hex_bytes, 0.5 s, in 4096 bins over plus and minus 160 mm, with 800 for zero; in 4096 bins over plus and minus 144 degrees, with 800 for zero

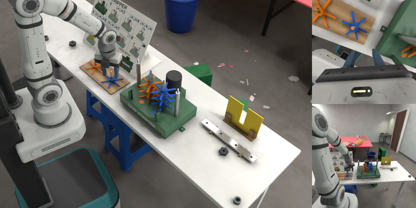R -195 1128 1167, 0 100 -1, 95 -1 -31, 48. Base. Camera 1252, 1 75 66, 100 -1 0

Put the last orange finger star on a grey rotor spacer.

C6F3039F68038006B990D800800800
